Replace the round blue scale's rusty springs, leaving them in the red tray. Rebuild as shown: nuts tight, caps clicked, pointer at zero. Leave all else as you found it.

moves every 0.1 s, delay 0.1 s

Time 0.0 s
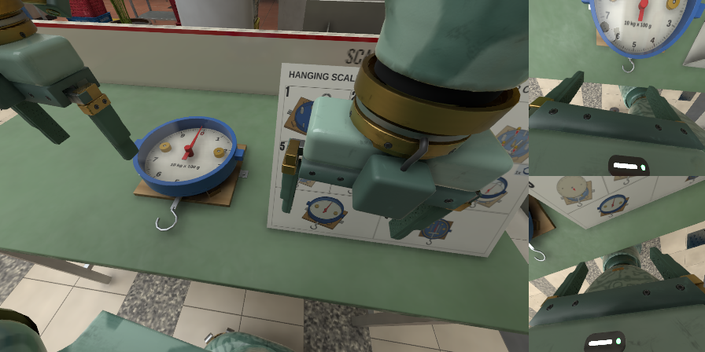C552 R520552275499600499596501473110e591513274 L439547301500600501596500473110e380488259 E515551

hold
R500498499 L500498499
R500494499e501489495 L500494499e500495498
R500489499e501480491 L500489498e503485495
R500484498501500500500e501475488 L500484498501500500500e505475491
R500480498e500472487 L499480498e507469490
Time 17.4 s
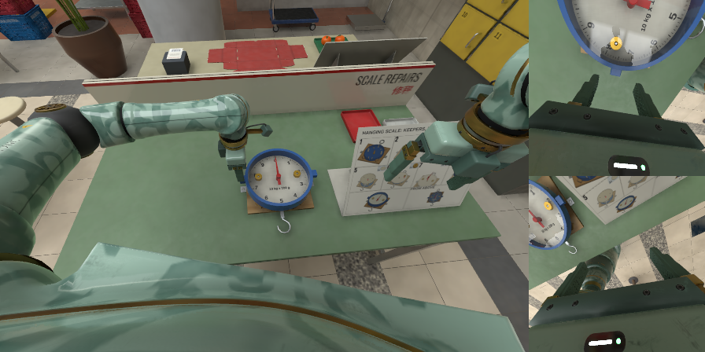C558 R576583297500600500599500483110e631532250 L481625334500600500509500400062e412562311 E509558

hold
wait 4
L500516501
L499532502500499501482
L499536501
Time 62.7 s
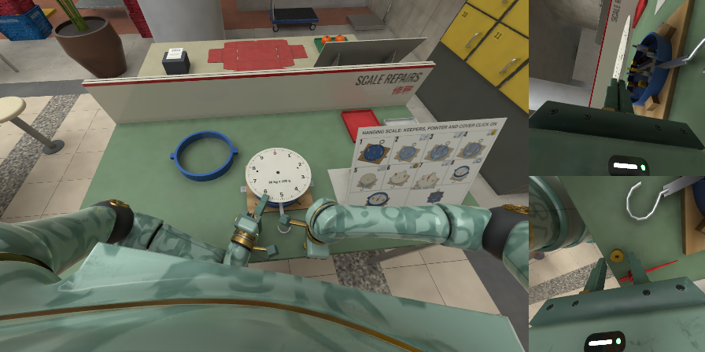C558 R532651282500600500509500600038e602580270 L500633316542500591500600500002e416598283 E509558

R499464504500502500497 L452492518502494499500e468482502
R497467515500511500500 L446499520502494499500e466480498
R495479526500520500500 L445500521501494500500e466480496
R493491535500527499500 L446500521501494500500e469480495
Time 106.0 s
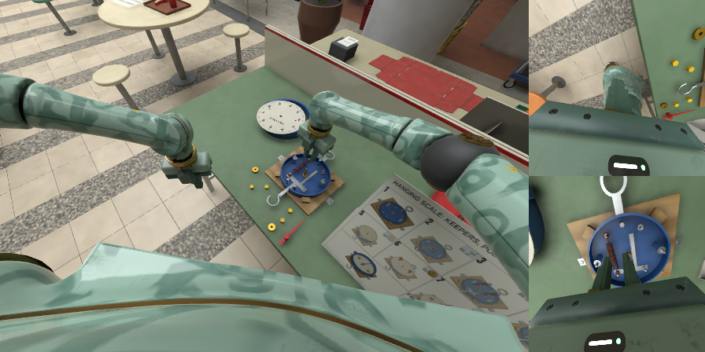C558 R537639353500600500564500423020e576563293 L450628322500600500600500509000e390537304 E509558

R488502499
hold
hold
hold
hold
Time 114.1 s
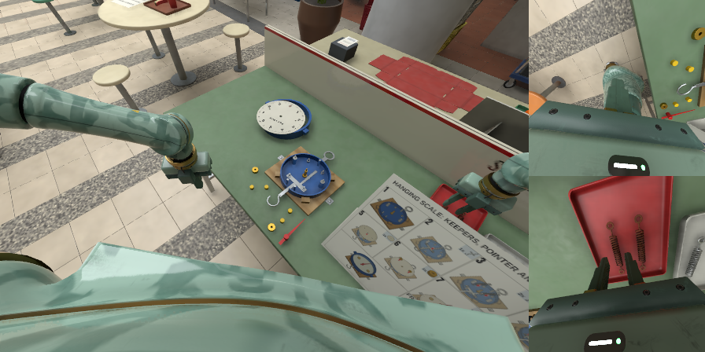C558 R650645307501600500564500423028e630558245 L450628322500600500600500509000e390537304 E509558

R513489461500503501500
R515497453499504501500
R516499451499504501500
R516499451500504500500
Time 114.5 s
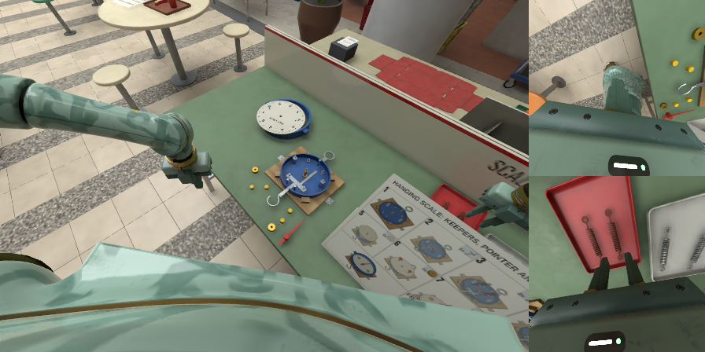C558 R655638293500600500561500421028e635550231 L450628322500600500600500509000e390537304 E509558

R515500452500503500500
R514503456500503500500
R512505464500503501500
R507507479
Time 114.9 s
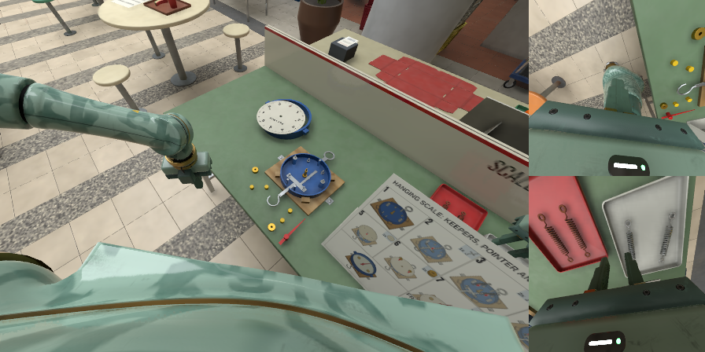C558 R661639273500600501557500418028e636543218 L450628322500600500600500509000e390537304 E509558

R502508493
R500506500
hold
hold
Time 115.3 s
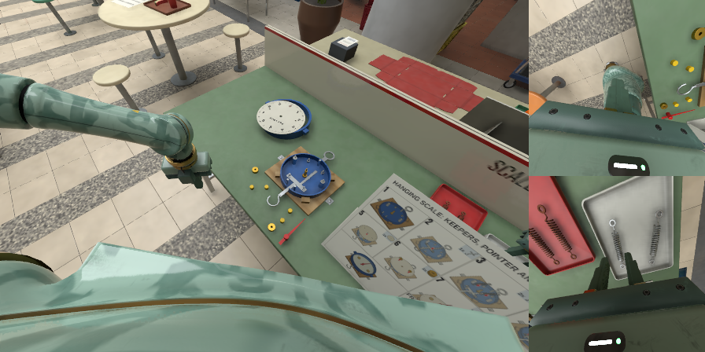C558 R663642268499600500556501417028e636542216 L450628322500600500600500509000e390537304 E509558

hold
hold
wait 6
R502510499
R503522498499500499500
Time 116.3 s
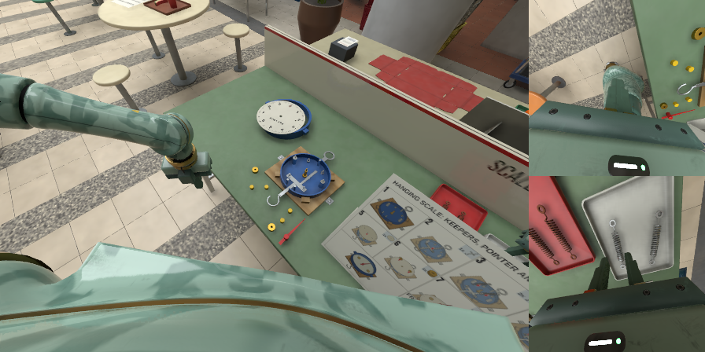C558 R663642268500600500556501417028e636542217 L450628322500600500600500509000e390537304 E509558

R502528498
R501527499
R500521499
R500515500
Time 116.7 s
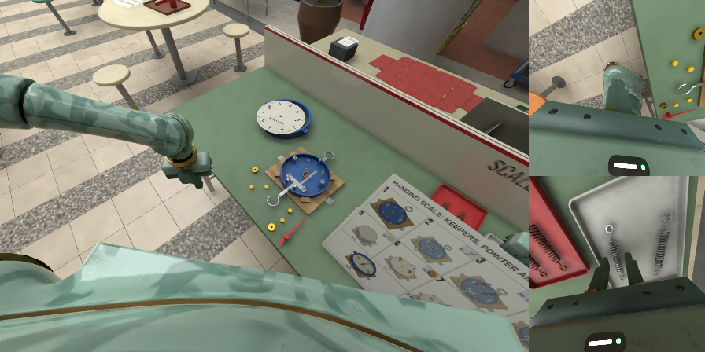C558 R664655267500600499556499417028e635550222 L450628322500600500600500509000e390537304 E509558

R500508500
hold
hold
R500499500501500500472
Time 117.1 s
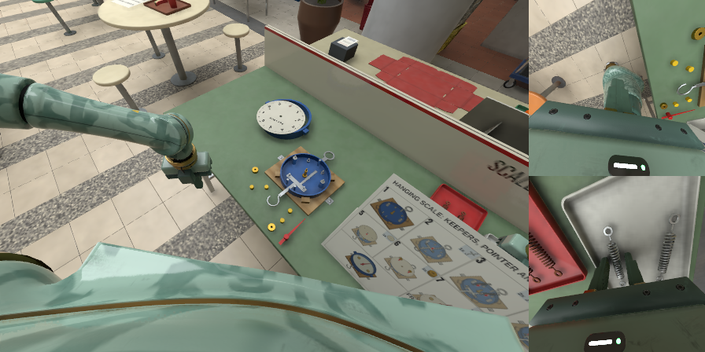C558 R664657267500600499556499417028e635552223 L450628322500600500600500509000e390537304 E509558

R500499500
hold
hold
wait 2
R500489500
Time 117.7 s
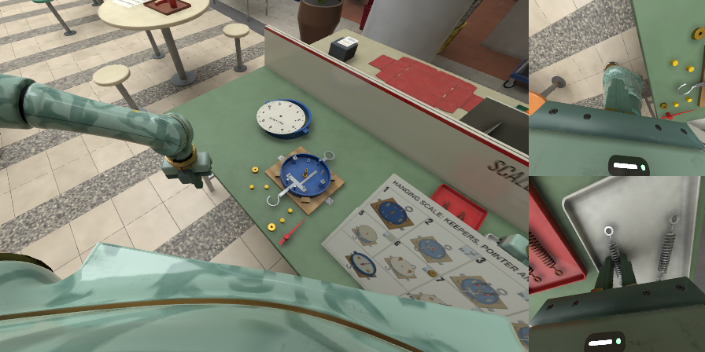C558 R664657267500600500556500417014e635552223 L450628322500600500600500509000e390537304 E509558

R499476500
R499462500
R496455503
R486462513
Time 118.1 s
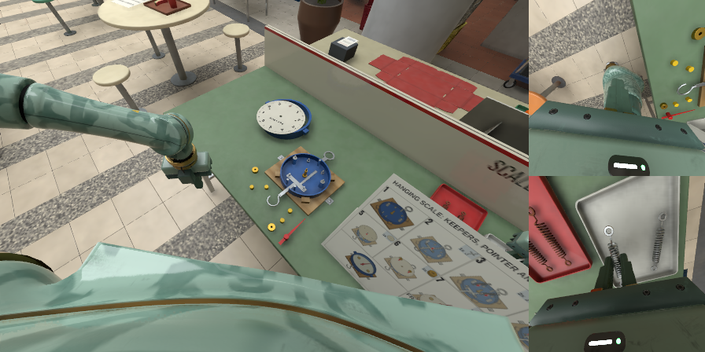C558 R663645268501600501556500417014e636546219 L450628322500600500600500509000e390537304 E509558

R476475524
R468485534
R463490539499499501500
R462493540
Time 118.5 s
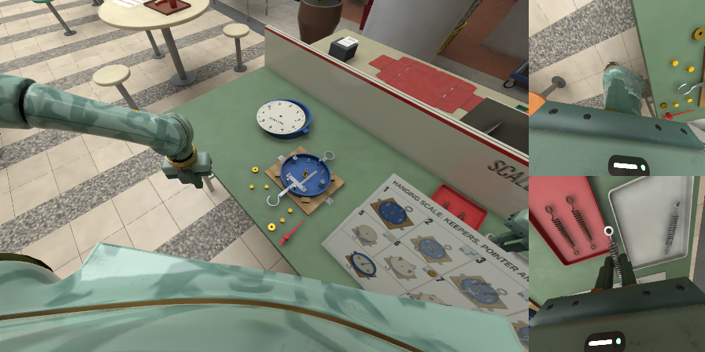C558 R653635279500600500556500417014e636542218 L450628322500600500600500509000e390537304 E509558

R462493539500499500500e498511524
R462492539e497510526
R462492539e496510530
R463493539500499500500
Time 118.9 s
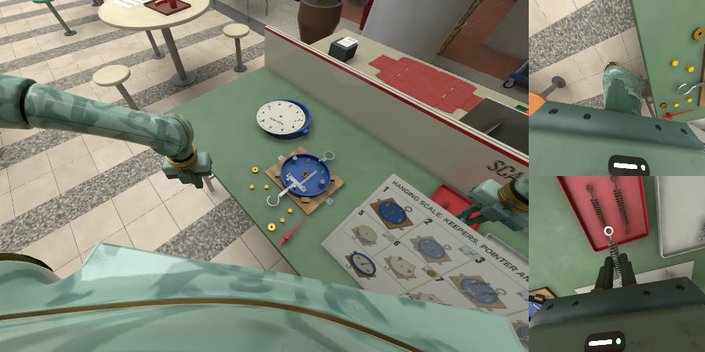C558 R637632296500600500557500418014e635547228 L450628322500600500600500509000e390537304 E509558

R462492540
R462493539
R462493539
R463493539501499500500
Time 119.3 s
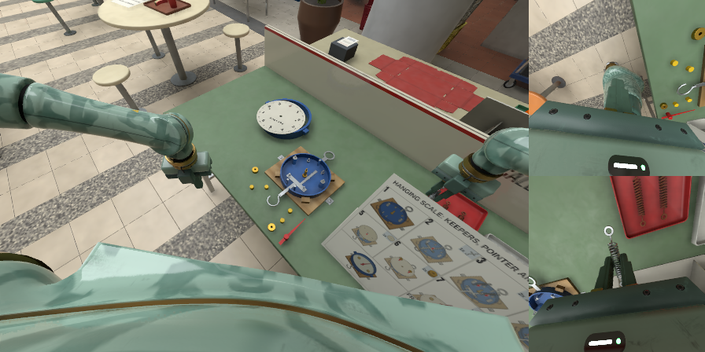C558 R621629313500600499558499419014e632552242 L450628322500600500600500509000e390537304 E509558

R462492539
R462493538
R462493538500499500500
R461495535
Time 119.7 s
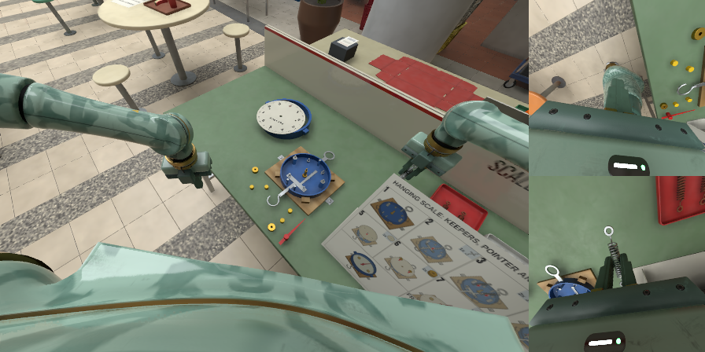C558 R605626329500600500559500419014e625555259 L450628322500600500600500509000e390537304 E509558

R459497533501499500500
R458499529
R457501526501499500500
R455503523
